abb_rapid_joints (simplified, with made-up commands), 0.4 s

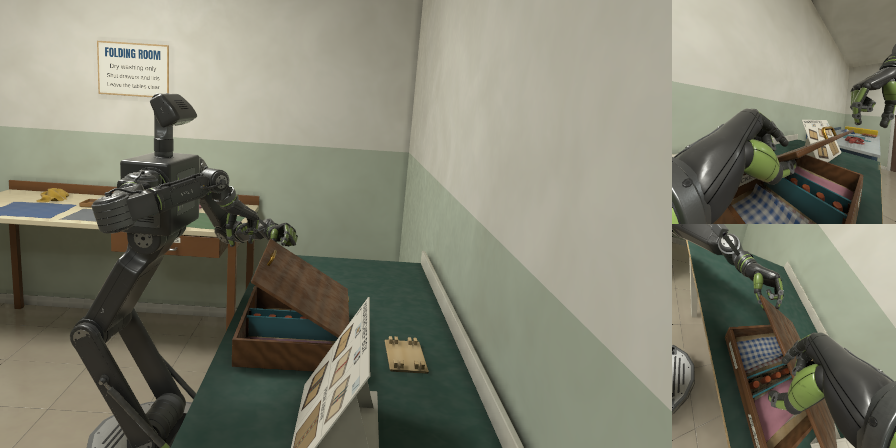R joints 85 80 -69 132 97 -65 4, 362 -223 305, 1 1 -100, 66 75 1, 31, tips 15 15 124, 15 78 125, 6 43 75, -10 40 66, -21 39 59. L joints 17 32 -35 115 87 -19 -7, 437 -17 244, 10 -91 -40, -73 20 -65, 12, tips 14 -27 124, 15 -65 125, 6 -44 74, -10 -40 66, -21 -39 59. Torso joints 475. Base. Camera 826 -1886 777, -10 97 -23, 99 12 6
T_ROB_R: MoveAbsJ [84.6,79.8,-68.7,132.0,97.2,-65.0,4.4], v10, fine, tool0;
T_ROB_R: g_MoveTo 30.6;
T_ROB_R: Set_thumb [14.8,15.2,124.1];
T_ROB_R: Set_index [15.3,78.3,125.0];
T_ROB_R: Set_middle [6.3,43.3,74.6];
T_ROB_R: Set_ring [-9.9,40.3,65.8];
T_ROB_R: Set_little [-21.1,39.0,59.4];
T_ROB_L: MoveAbsJ [16.9,32.0,-35.2,114.7,87.4,-18.7,-6.7], v10, fine, tool0;
T_ROB_L: g_MoveTo 12.0;
T_ROB_L: Set_thumb [14.5,-27.4,124.3];
T_ROB_L: Set_index [15.2,-65.1,125.4];
T_ROB_L: Set_middle [6.2,-43.7,74.4];
T_ROB_L: Set_ring [-10.0,-40.2,65.9];
T_ROB_L: Set_little [-21.4,-39.0,59.4];
Set_torso [475.5];
Set_base [0.0,0.0,0.0];

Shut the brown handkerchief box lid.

T_ROB_R: g_MoveTo 30.4;
T_ROB_R: Set_ring [-10.0,40.1,64.9];
T_ROB_R: Set_little [-20.8,39.0,59.5];
T_ROB_L: MoveAbsJ [9.0,28.3,-31.7,112.2,101.9,-23.4,-34.8], v150, fine, tool0;
T_ROB_L: g_MoveTo 8.4;
T_ROB_L: Set_thumb [15.5,-30.3,123.8];
T_ROB_L: Set_index [15.0,-64.7,125.5];
T_ROB_L: Set_middle [6.1,-43.8,74.7];
T_ROB_L: Set_ring [-10.0,-40.2,65.6];
T_ROB_L: Set_little [-21.2,-39.0,59.4];
Set_base [0.1,-0.1,0.0];
